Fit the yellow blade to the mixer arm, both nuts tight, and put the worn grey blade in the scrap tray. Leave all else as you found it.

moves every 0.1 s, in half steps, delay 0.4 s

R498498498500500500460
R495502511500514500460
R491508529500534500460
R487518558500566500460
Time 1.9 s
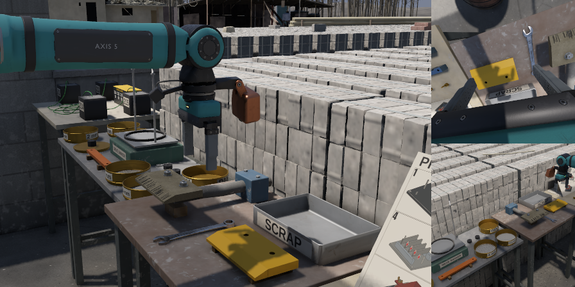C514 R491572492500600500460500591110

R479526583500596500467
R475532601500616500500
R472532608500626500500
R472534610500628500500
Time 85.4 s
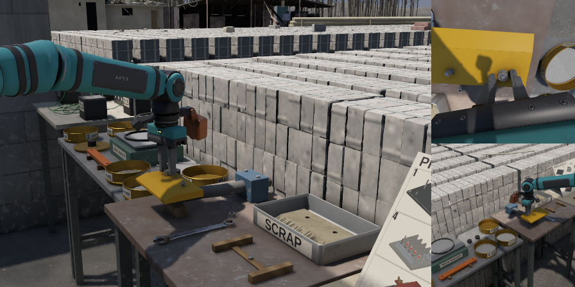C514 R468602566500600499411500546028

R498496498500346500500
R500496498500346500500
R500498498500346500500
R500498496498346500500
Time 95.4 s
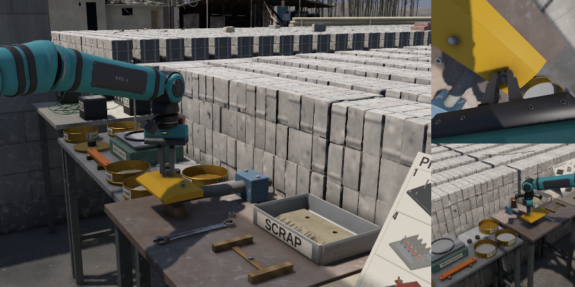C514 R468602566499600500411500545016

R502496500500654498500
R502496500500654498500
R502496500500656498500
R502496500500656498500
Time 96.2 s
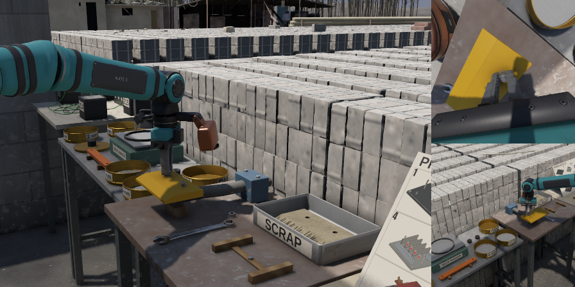C514 R468602566499600500545500589016

R502496498498628500500
R502496496500598500512
R502496496500560500500
hold
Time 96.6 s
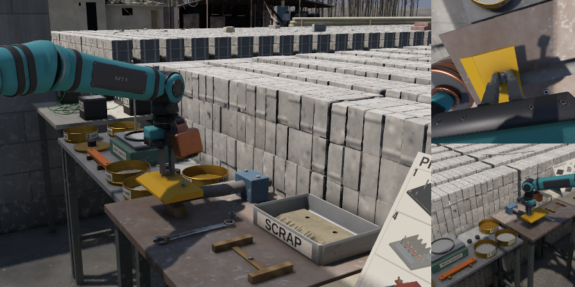C514 R468602566500600500596500527016

hold
R498498498498496500500
R498498498500454500500
R498498498500408500500
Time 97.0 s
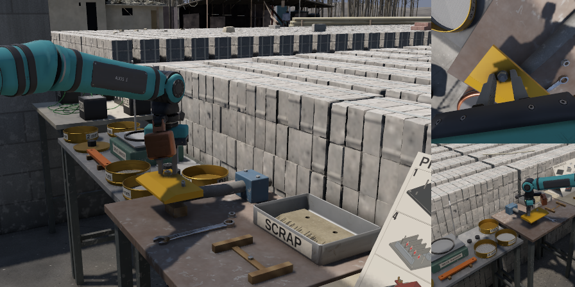C514 R469602566500600500598500483028

R500496498500370500500
R500496498500354500500
R500496498500348500500
R498498498500346500500
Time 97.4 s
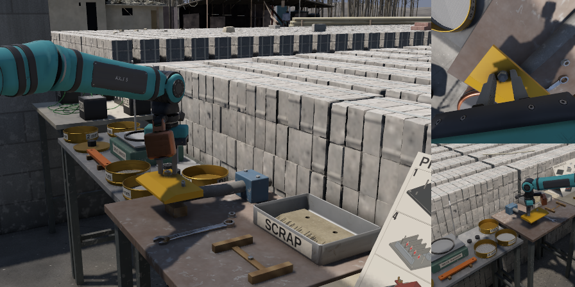C514 R468602566500600500600500500028

R498498496500346500500
R500498496502346500500
R500496496502346500500
R500496498502346500500
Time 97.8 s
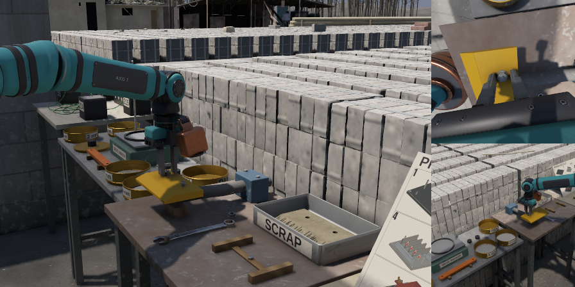C514 R468602566500600500569501572028

R500496498502346500500
R498498498500346500500
R500498498500344500500
R498496496500344500500
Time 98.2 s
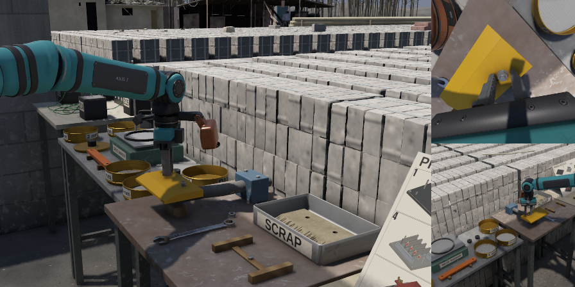C514 R468602566500600500483500599028

R500496498502346500500
R500496496502346500500
R500496498502346500500
R500498498500346500500
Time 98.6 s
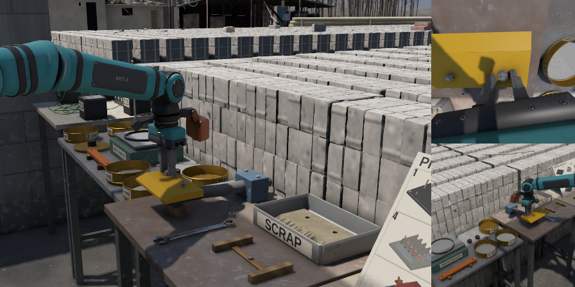C514 R468602566500600499421500562028

R500498498500346500500
R500498498500352500500
R500496498500378500500
R498496498500410500500
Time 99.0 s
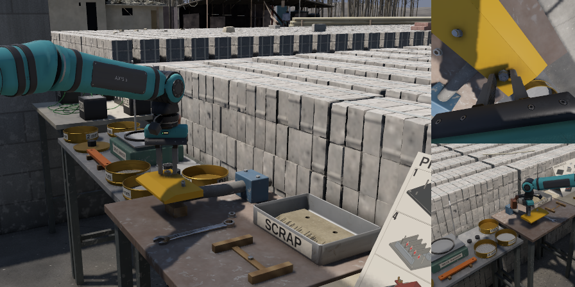C514 R468602566500600500401500483028

R498496498500448500500
hold
hold
R500498496500500500472
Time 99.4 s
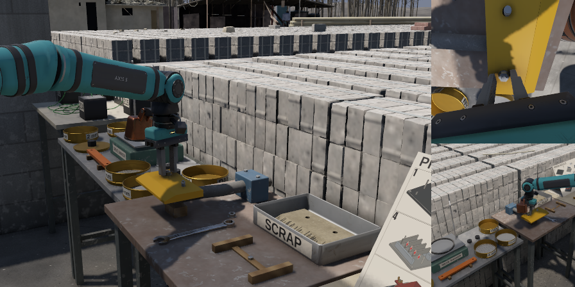C514 R468602566501600500437501423028

hold
hold
hold
R500498498500508500500
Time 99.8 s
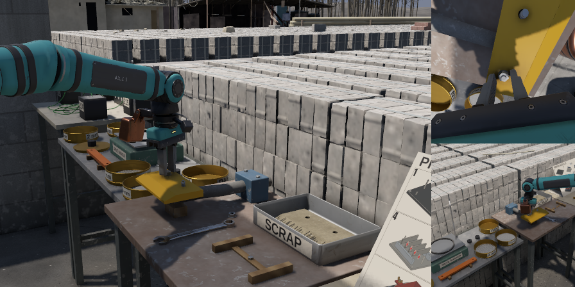C514 R468602566500600500445500416018

R500498498500544500500
R500498498500586500500
R500498498500622500500
R500498498500640500500
R500498498500646500500
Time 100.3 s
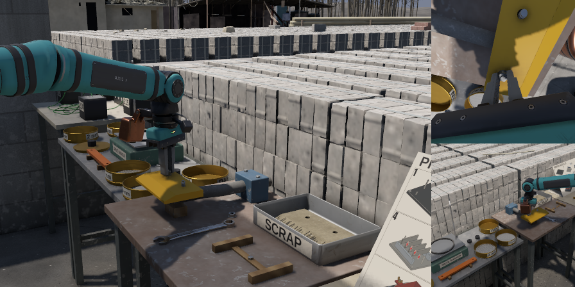C514 R468602566500600500444500417016

R500498498500648500500
R500498498500648500500
R500498498500648500500
R502498498502648500500
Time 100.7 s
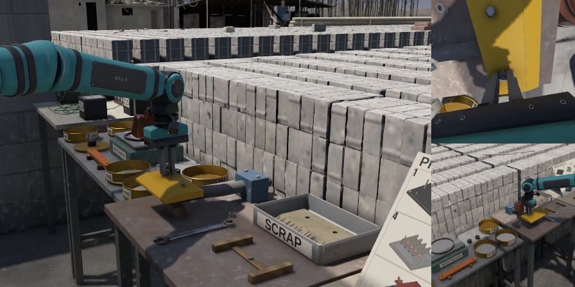C514 R468602566500600500406500465016

R502498498502648500500
R502498498500648498500
R500498498500648498500
R500498498500648498500
